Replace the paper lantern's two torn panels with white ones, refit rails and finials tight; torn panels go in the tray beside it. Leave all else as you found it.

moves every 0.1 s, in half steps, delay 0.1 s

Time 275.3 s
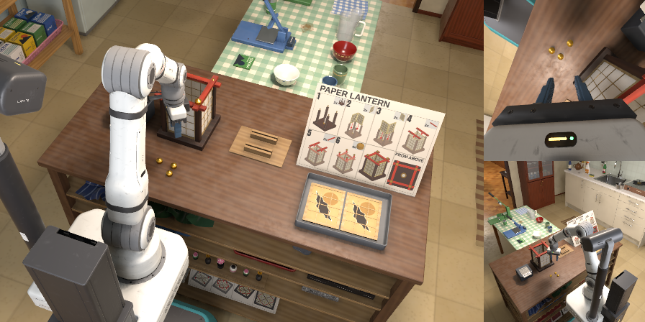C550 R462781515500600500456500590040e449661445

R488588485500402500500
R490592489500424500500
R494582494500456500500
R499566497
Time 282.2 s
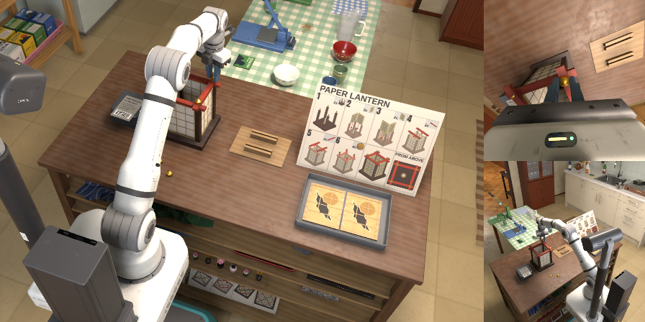C550 R491768569500600500575500434020e464688481

R499502502500624500500
R499502502500626500500
R500502500500628500500
R500502500500628500500
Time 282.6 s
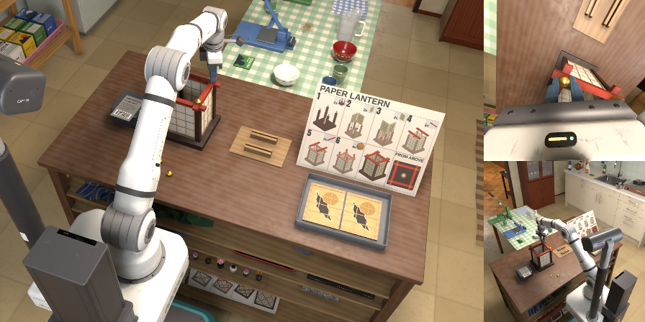C550 R491768569500600500503500400020e464688482

R500502500500628500500
R500502500500628500500
R500502500500628500500
R501502498500628500500
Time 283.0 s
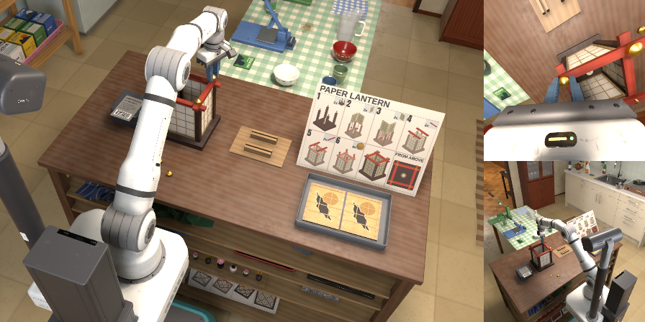C550 R491768569500600500425500434020e464688482

R501502498500628500500
R501502498500628500500
R501502498500628500500
R501502498500628500500
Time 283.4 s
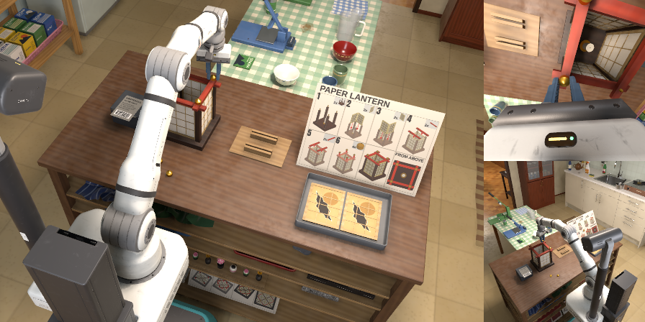C550 R491768569500600500401500517020e464688482

R499502497500628500500
R499502497500628500500
R499502497500628500500
R499502497500626500500
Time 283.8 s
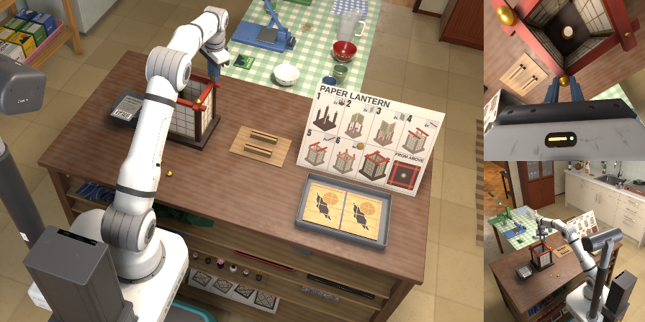C550 R492768569500600500451500587020e464688482

R499502497500626500500
R498502496500628500500
R497502498500628500500
R497502498500628500500
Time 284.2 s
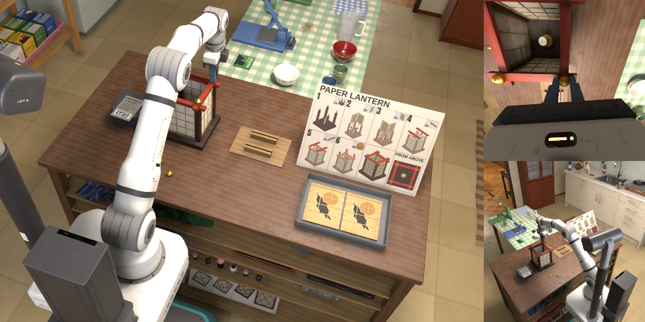C550 R492768569500600500536500593020e464688482

R497500498500628500500
R497498498500624500500
R498498499500608500500
R498496499500584500500
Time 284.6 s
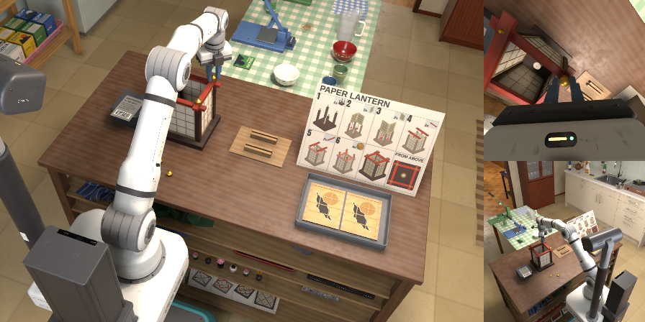C550 R491768569500600500595500531020e464688481

R498496499500548500500
R498496499500518500500
hold
hold
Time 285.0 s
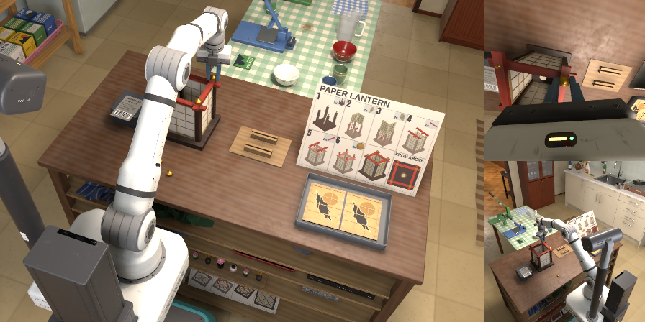C550 R491768569500600500600500492020e464688481

R499498502500474500511
R499500502500442500500
R499500502500408500500
R499500502500386500500
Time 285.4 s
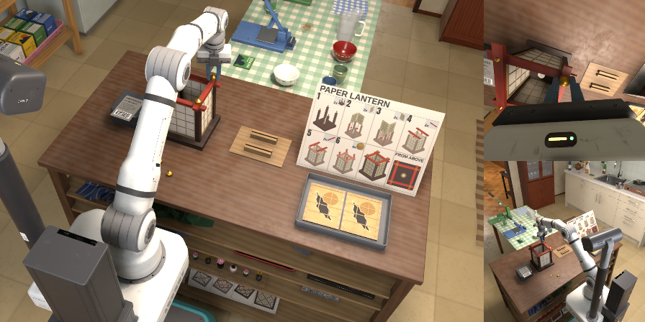C550 R491768569500600500599500510020e464688482

R500500500500376500500
R500500500500374500500
R500500500500374500500
R500500500500374500500
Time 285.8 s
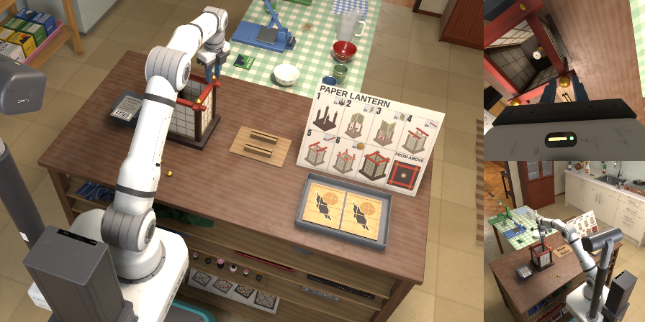C550 R491768569500600500560500580031e464688482

R501500498500374500500
R501500498500372500500
R500500500500372500500
R500500500500374500500
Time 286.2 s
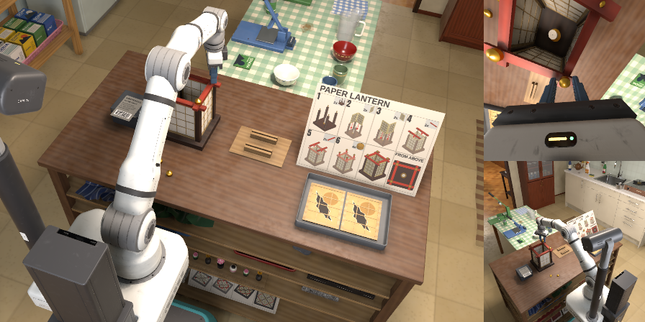C550 R491768569500600500476500597031e464688482

R500500500500374500500
R500498500500374500500
R500498500500374500500
R500500500500374500500
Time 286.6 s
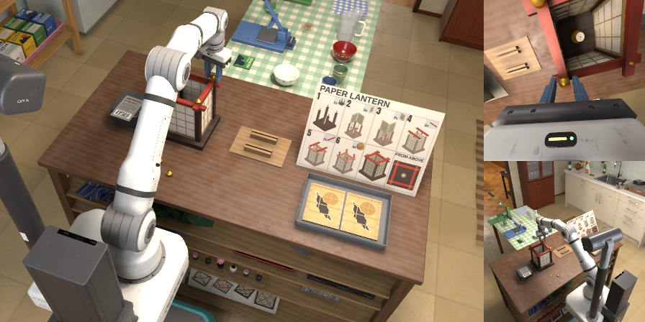C550 R491768569500600500410500543031e464688482

R501500498500372500500
R501500498500372500500
R500500500500374500500
R500500500500374500500
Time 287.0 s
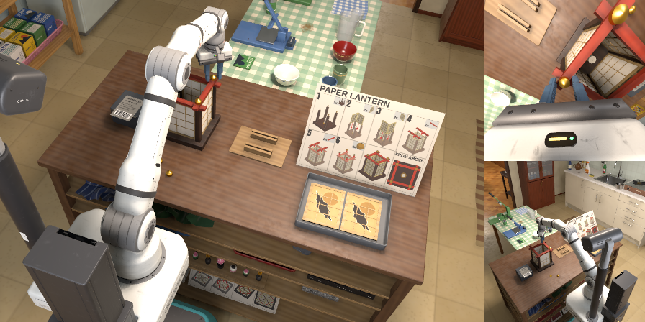C550 R491768569499600500410500457031e464688482

R498500499500374500500
R498498499501376498500
R500498500501396498500
R500498500500424500469
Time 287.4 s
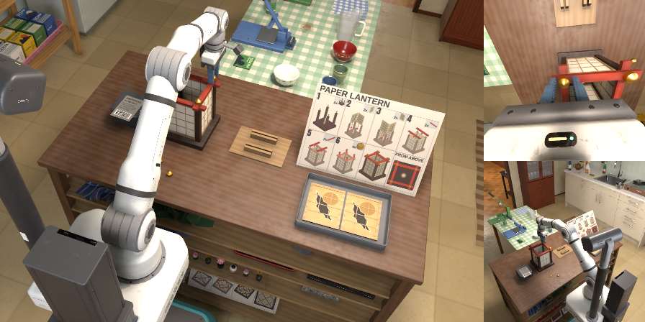C550 R491768569499600500476500403031e464688482

R500500500500482500500
R500500500500538500500
R500500500500586500500
R500500500500612500500
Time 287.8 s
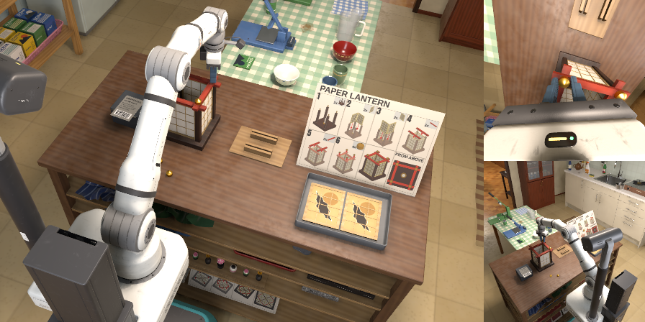C550 R491768569500600500495500400021e464688482

R500500500500624500500
R501500498500628500500
R501500498500628500500
R499500497500628500500
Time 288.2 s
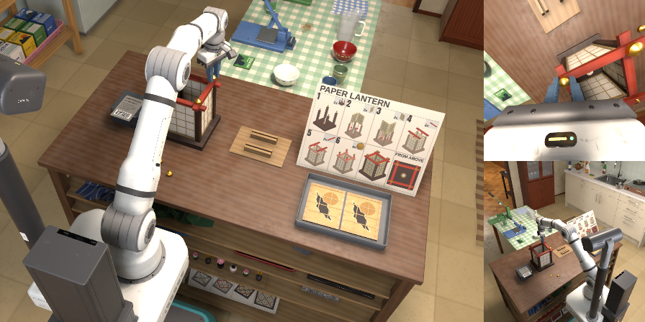C550 R491768569500600500423500436020e464688482

R499500497500626500500
R499500497500626500500
R498500499500626500500
R498500499500626500500
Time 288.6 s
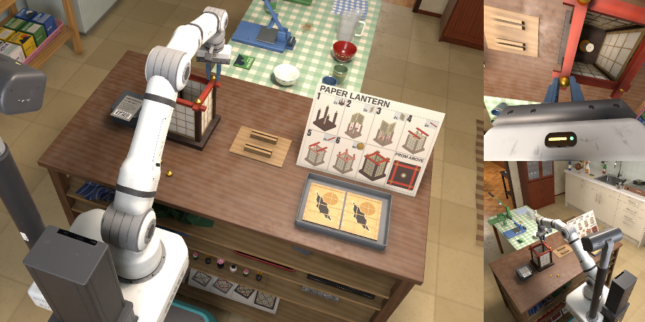C550 R491768569500600500402500519020e464688482

R498500499500626500500
R498500499500628500500
R498500499500628500500
R498500499500626500500
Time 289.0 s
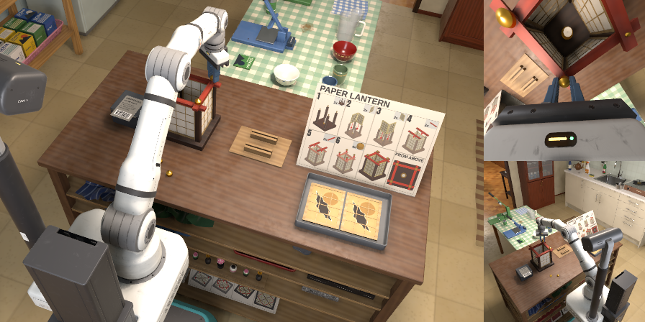C550 R491768569500600500453500588020e464688482

R498500499500626500500
R498500499500626500500
R498500499500628500500
R498500499500628500500
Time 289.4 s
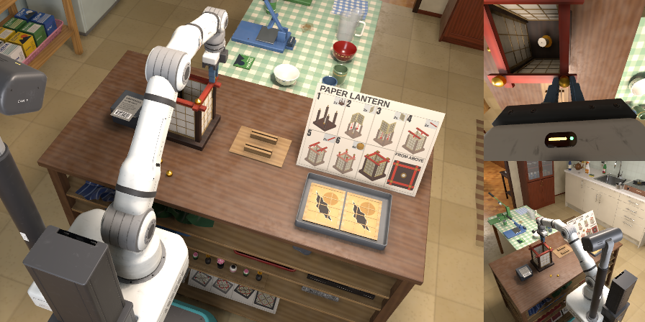C550 R491769569500600500538500592020e464688482

R498500499500626500500
R498500499500622500500
R498500499500604500500
R500500500500580500500
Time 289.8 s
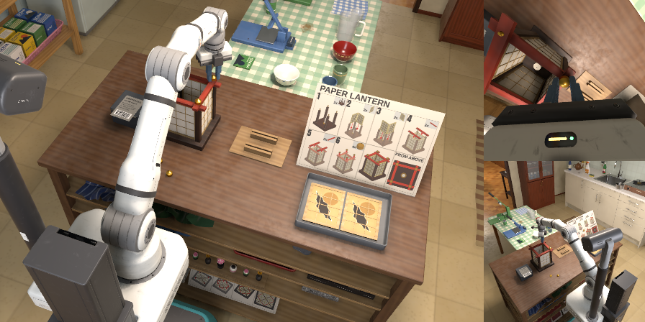C550 R491769569500600500595500530020e464688482

R500500500500546500500
hold
hold
R500500500500500500500
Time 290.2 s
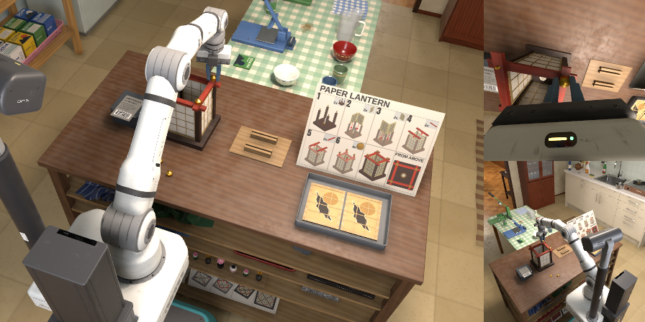C550 R491769569500600499600500492020e464688482

hold
R500500500500486500511
R500500500500460500500
R500500500500426500500
R500500500500398500500
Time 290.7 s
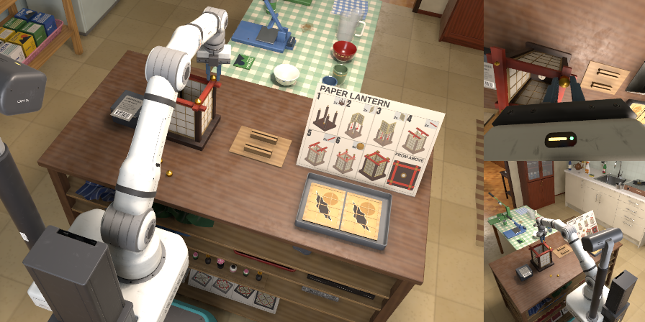C550 R491769569500600499600500504026e464688482

R498498499500380500500
R498498499500374500500
R500498500500374500500
R500500500500374500500
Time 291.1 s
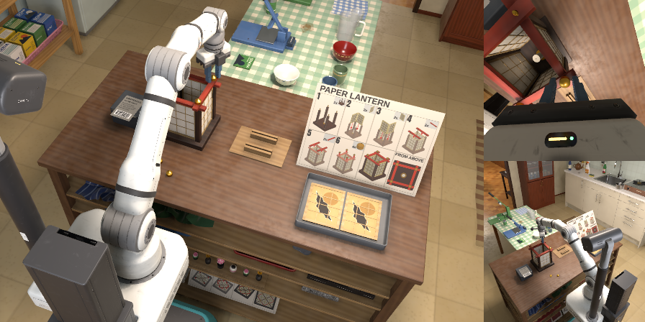C550 R491768569500600500568500573031e464688482

R500500500499374502500
R500500500499374502500
R500500500500374500500
R500500500500372500500
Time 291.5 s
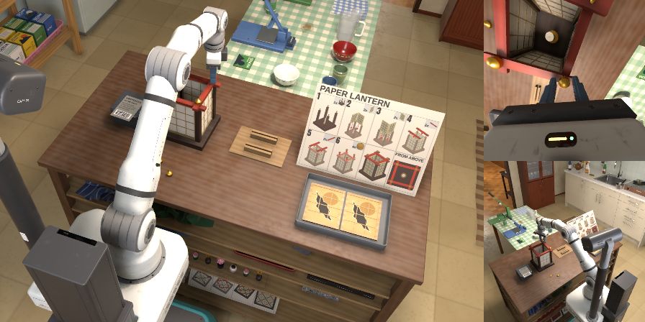C550 R491769569500600499487501599031e464688482

R500498500500372500500
R500500500500374500500
R501500498500374500500
R499498497500374500500
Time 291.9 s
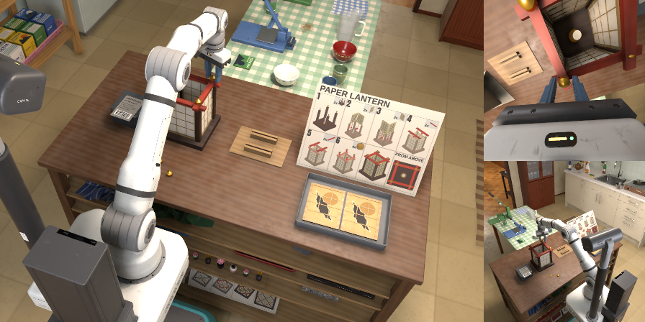C550 R491769569500600500415500552031e464688482

R500498500500374500500
R500500500500374500500
R500500500500372500500
R500500500500372500500
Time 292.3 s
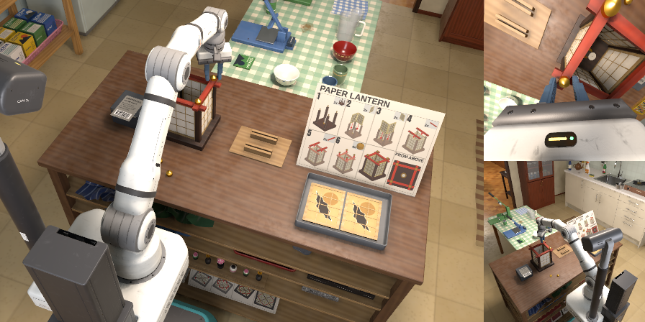C550 R491769569500600500405500467031e464688482

R500498500500374500500
R500500500500374500500
R500500500500386500500
R500500500500406500500
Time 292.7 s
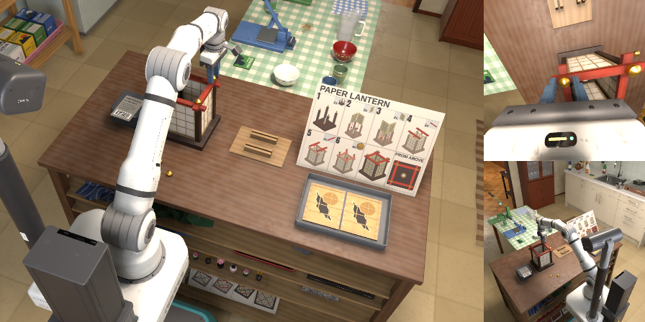C550 R491769569500600500466499406031e464688482

R500500500500452500469
R498498499500510500500
R499498497500564500500
R500498500500602500500
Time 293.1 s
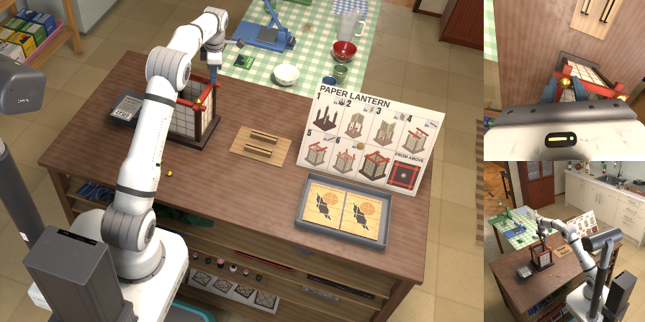C550 R491769569500600499501499400030e464688482

R500500500500620500500
R501500498500626500500
R501500498500626500500
R501500498500628500500
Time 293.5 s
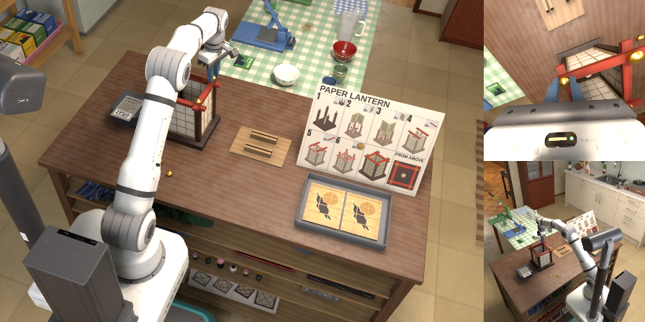C550 R491769569499600500431499428020e464688482

R499500497500628500500
R499500497500626500500
R499500497500626500500
R498500499500626500500
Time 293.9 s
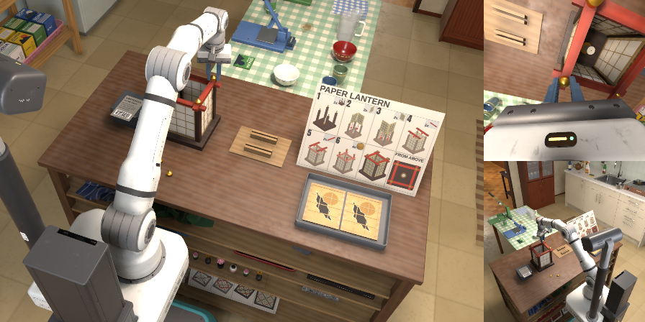C550 R491769569500600500400500508020e464688482

R498500499500628500500
R498500499499628502500
R498500499499626502500
R498500499500626500500
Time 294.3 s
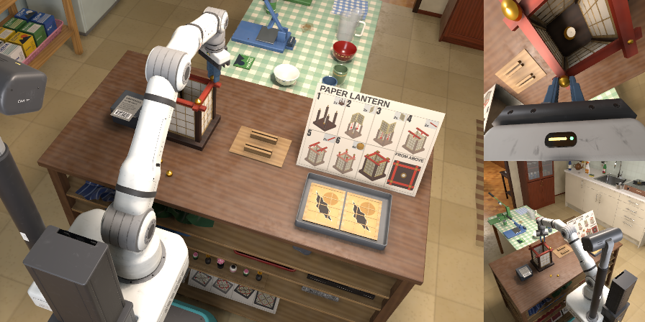C550 R491769569500600500443500582020e464688482

R497500501500626500500
R497500501500626500500
R497500501500626500500
R497500501500628500500
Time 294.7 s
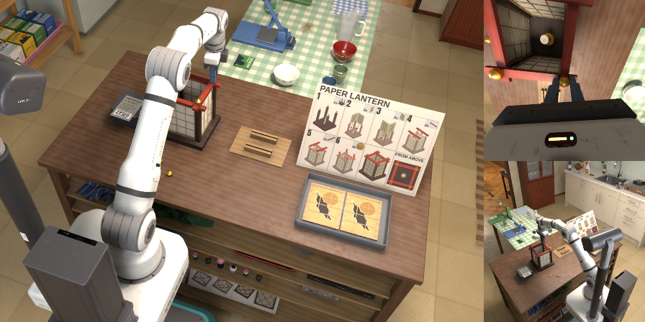C550 R491769569500600500527500596020e464688482

R497500501500628500500
R497500501500626500500
R497500501500614500500
R499500502500594500500
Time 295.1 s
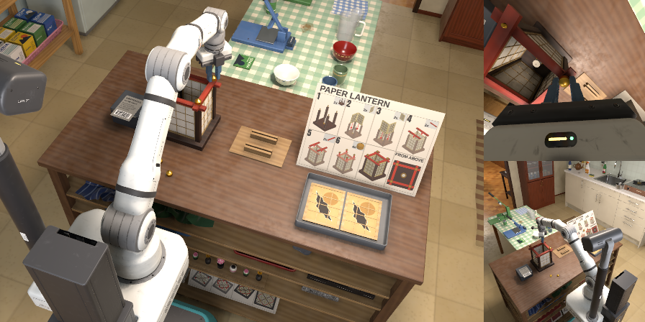C550 R491769569500600499592500539020e464688482

R499500502500564500500
R499500502500530500500
hold
hold
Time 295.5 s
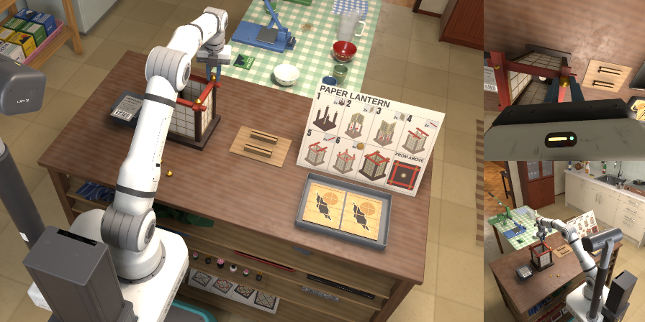C550 R491769569500600499600500492020e464688482

R499500502500472500510
R499500502500442500500
R499500502502408501500
R500500500500386500500
